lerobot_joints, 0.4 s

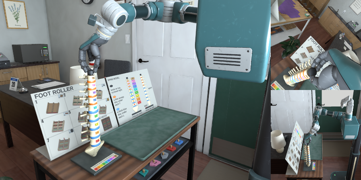R joints 103 12 -98 104 64 -75 84, 511 140 402, 0 1 -100, 97 24 0, 18, tips 14 28 123, 24 63 125, 5 60 125, -9 41 57, -21 41 52. Torso joints 825. Base. Camera -90 606 522, 61 -75 -27, -78 -63 -1
{"j1.pos": 102.6, "j2.pos": 12.1, "j3.pos": -97.6, "j4.pos": 103.5, "j5.pos": 63.9, "j6.pos": -75.3, "j7.pos": 83.5, "grip.pos": 19, "thumb_x.pos": 14.3, "thumb_y.pos": 28.2, "thumb_z.pos": 123.4, "index_x.pos": 24.1, "index_y.pos": 62.6, "index_z.pos": 124.8, "middle_x.pos": 5.0, "middle_y.pos": 59.6, "middle_z.pos": 124.6, "ring_x.pos": -9.5, "ring_y.pos": 41.3, "ring_z.pos": 56.9, "little_x.pos": -21.3, "little_y.pos": 40.9, "little_z.pos": 52.0, "t1.pos": 825.0, "forward.pos": 0.0, "left.pos": 0.0, "turn_left.pos": 0.0}

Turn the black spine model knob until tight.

{"j1.pos": 102.6, "j2.pos": 10.3, "j3.pos": -97.9, "j4.pos": 102.7, "j5.pos": 63.5, "j6.pos": -77.6, "j7.pos": 86.9, "grip.pos": 3, "thumb_x.pos": 17.9, "thumb_y.pos": 52.4, "thumb_z.pos": 115.0, "index_x.pos": 21.7, "index_y.pos": 48.9, "index_z.pos": 119.9, "middle_x.pos": 5.5, "middle_y.pos": 48.4, "middle_z.pos": 119.4, "ring_x.pos": -10.4, "ring_y.pos": 42.2, "ring_z.pos": 56.1, "little_x.pos": -21.1, "little_y.pos": 41.4, "little_z.pos": 51.5, "t1.pos": 825.0, "forward.pos": 0.1, "left.pos": 0.0, "turn_left.pos": 0.0}
